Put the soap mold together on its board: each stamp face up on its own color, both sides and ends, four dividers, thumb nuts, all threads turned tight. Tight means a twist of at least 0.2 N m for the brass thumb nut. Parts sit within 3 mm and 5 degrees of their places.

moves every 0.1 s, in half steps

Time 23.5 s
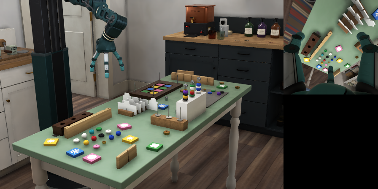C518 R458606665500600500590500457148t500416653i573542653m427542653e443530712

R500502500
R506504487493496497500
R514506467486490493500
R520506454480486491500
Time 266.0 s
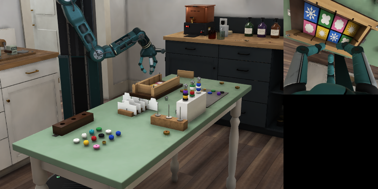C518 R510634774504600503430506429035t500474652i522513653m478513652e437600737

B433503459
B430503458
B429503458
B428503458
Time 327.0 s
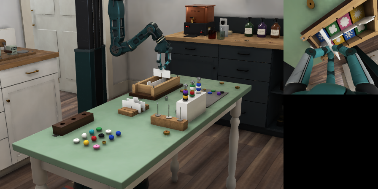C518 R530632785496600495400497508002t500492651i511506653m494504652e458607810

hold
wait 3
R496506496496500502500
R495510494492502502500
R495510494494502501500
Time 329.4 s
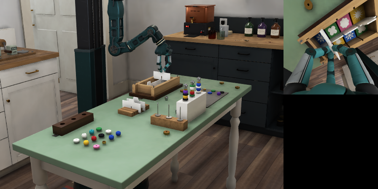C518 R530636785495599491400496509002t500492651i511506653m494504652e456607811

R496514496
R496514496
R496514496
R496514496
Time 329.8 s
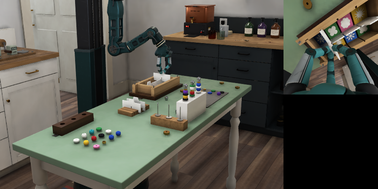C518 R530638785495599491400496509002t500492651i511506653m494504652e455607811

R496514496
R496512496
R496512496
R496514496
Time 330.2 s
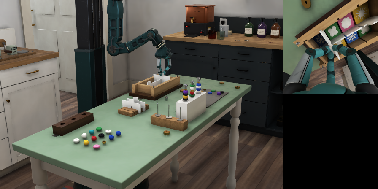C518 R530641785495599491400496509002t500492651i511506653m494504652e454607811

R496514496
R496514496
R496512496
R497512495
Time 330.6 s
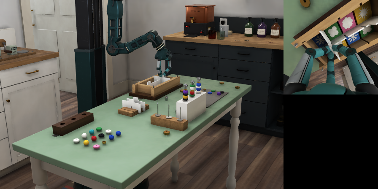C518 R530643785495599491400496509002t500492651i511506653m494504652e453607812

R496514496
R496514496
R496512496
R496508496
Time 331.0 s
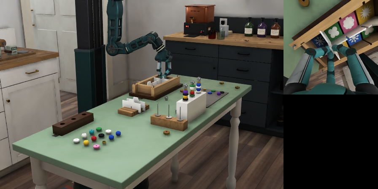C518 R530646785495599491400496509002t500492651i511506653m494504652e452607812

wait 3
Rt500502498i492495495m505497496
R496504496t500495500i499500498m497502499
Rt500491501i504502499m492505500
Rt500491502i505503500m491505501
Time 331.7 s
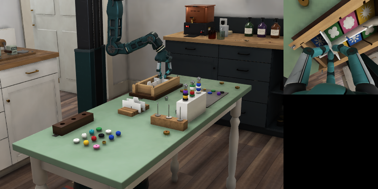C518 R530646785495599491400496509011t500486652i512507652m490506651e452607812

Rt500493502i505503501m491505502
Rt500498501i503502501m496502501
Ri501500500
Rm501500500
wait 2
R496486493
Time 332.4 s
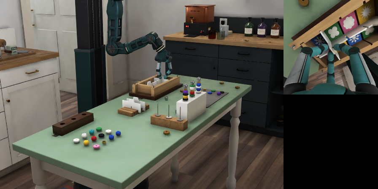C518 R530646785495599491400496509020t500482653i516509652m484509652e452607812

R494470487t500499499i501501500m499501500
R484464463
R474466435t500499500
R465472412503502501500
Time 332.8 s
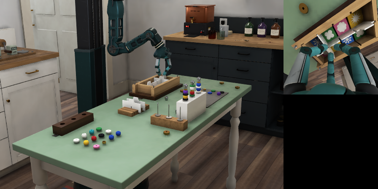C518 R527638778496599491400496509021t500481652i516510652m484510652e455607811

R459478400
R456482394
R456482394500502500500
R457486396
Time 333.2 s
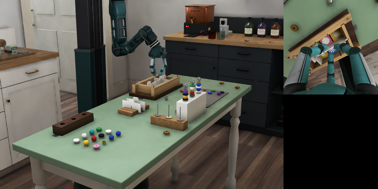C518 R519633757496600492401497510022t500481653i517510652m483510652e462607805

R455490397
R454494395501500502500
R454496395503502501500
R455500397
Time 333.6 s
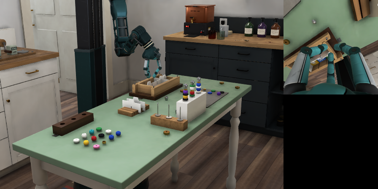C518 R510631735496600493401497511022t500481653i517510652m483510652e467605791

R454504398
R452508399
R453512401
R453516401500502500500
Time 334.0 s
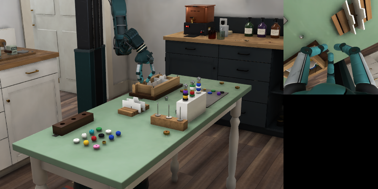C518 R500632713496600494401497511022t500481653i517510652m483510652e467600775

R454518400
R455520406
R459520413500500500500
R466520428
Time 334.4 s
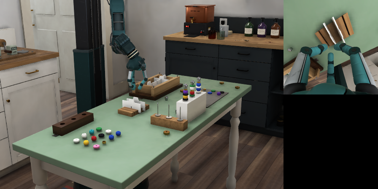C518 R489636692496600495401497512022t500481653i517510652m483510652e464591760

R475518445
R486516467499502503500
R496512484
R504506498498500501500
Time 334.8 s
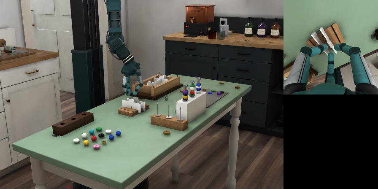C518 R484639682496600495401496513022t500481653i517510652m483510652e464587753

hold
hold
hold
hold
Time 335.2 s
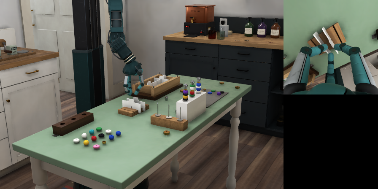C518 R486639683495600494401496513022t500481653i517510652m483510652e464586753

R495514494
R496524497
R497528499
R501530502
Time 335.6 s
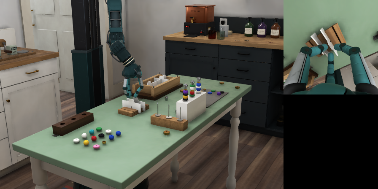C518 R485643682496600495401496513022t500481653i517510652m483510652e464587754

R504528503
R504524503t500503500i498499500m502499500
R500518500t500506500i496498500m504498500
R497512499
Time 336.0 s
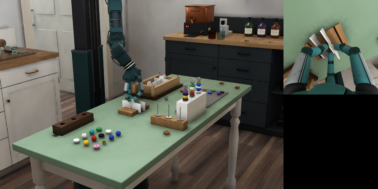C518 R486647683495600495401496513018t500484653i515509652m485509653e464587754

R496508497t500506500i496498500m504497500
Rt500506500i496498500m505497500
R499502498t500506500i496498500
Rt500506500i496497500m505497500
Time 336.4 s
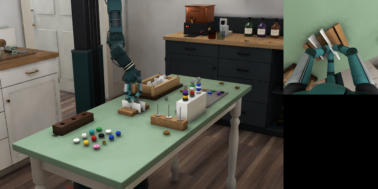C518 R485648683496600495401496513007t500490653i512507653m490506653e464587754

Rt500506499i500500499m505497500
Ri500500499m505497500
Rt500504498i495497498m503498498
Rt500507496i490494496m506496495
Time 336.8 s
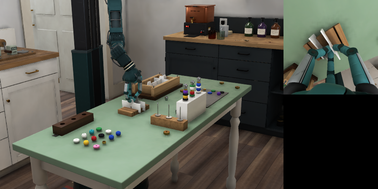C518 R485648683496600495401496513004t500493654i513507653m493504654e464587754

R499500498t500510494i486492493m510494492
R500486500t500511494i486492492m511494492
R501470502m511494493
R504452513t500510495m510494494
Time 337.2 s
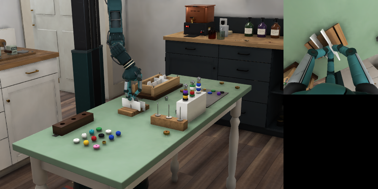C518 R485645683496600494401496513001t500494653i511506653m493504652e464587754

R509436527
R518430545
R524434562502498499500
R530458579
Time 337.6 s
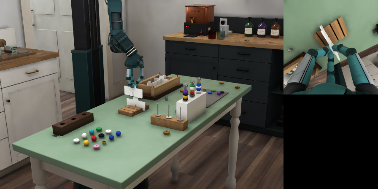C518 R489630692496600494401497512001t500494653i511506653m493504652e465592760

R537484591
R539496597500498500500
R539498597
R538498598
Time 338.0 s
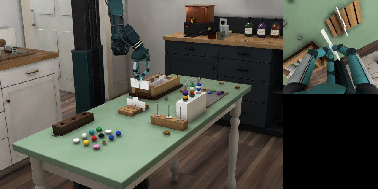C518 R497627713496600493401497511001t500494653i511506653m493504652e467600775

R538500598503498501500
R539500597
R538498595502498499500
R538498595
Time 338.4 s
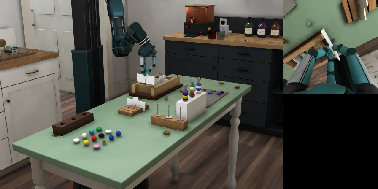C518 R506626734496600494401497510001t500494653i511506653m493504652e468605790

R537500596
R538502598502498499500
R537504596
R535512588
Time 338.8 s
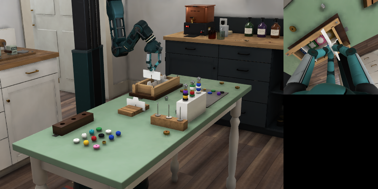C518 R514626754496600494400497509001t500494653i511506653m493504652e465607802

R529518580502498499500
R521520564
R513520547
R504520525
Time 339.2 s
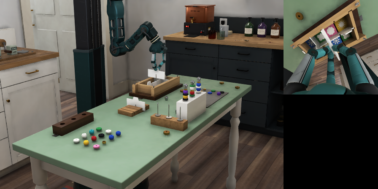C518 R522630772496600494400496508001t500494653i511506653m493504652e459607809

R496518506
R491510496
hold
hold
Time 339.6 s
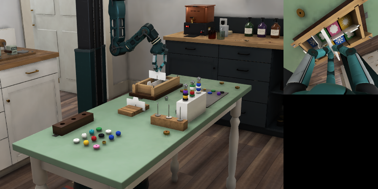C518 R523632774496600494400497508001t500494653i511506653m493504652e457607810

hold
hold
hold
hold
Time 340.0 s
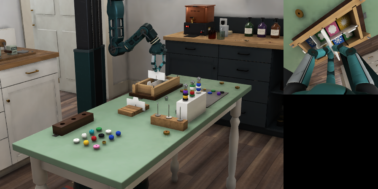C518 R521632773497600495400497508001t500494653i511506653m493504652e457607810

R504504503
hold
hold
hold
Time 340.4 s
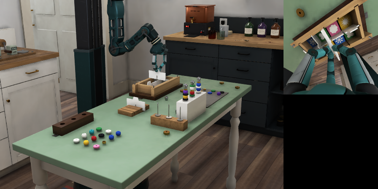C518 R523632774496600494400497508001t500494653i511506653m493504652e457607810

hold
hold
hold
hold
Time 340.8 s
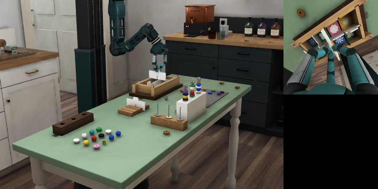C518 R523632774496600494400497508001t500494653i511506653m493504652e457607810

hold
hold
hold
hold
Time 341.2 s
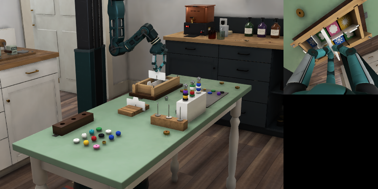C518 R522632774497600494400497508001t500494653i511506653m493504652e457607810

hold
R495502494
R491502491
hold
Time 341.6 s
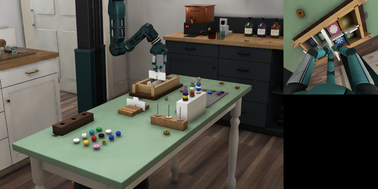C518 R522632774497600494400497508001t500494653i511506653m493504652e457607811

hold
Ri488493494
R496502496
hold
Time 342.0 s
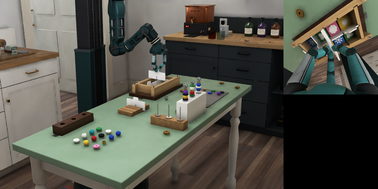C518 R522632774497600494400497508001t500494653i511506653m493504652e457607811

hold
hold
hold
hold
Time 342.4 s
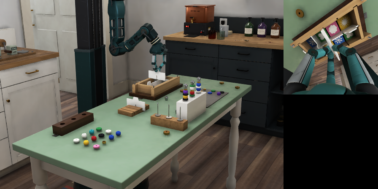C518 R522632774497600494400497508001t500494653i511506653m493504652e457607811

R496504496496496500500
R495508494492492502500
R493508495
R496508496
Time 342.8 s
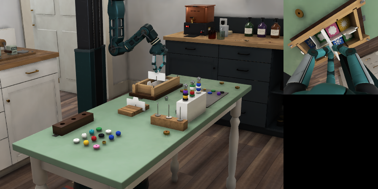C518 R522633774496599490400496505001t500494653i511506653m493504652e456607811

R496508496
R496510496
R496510496
R496510496
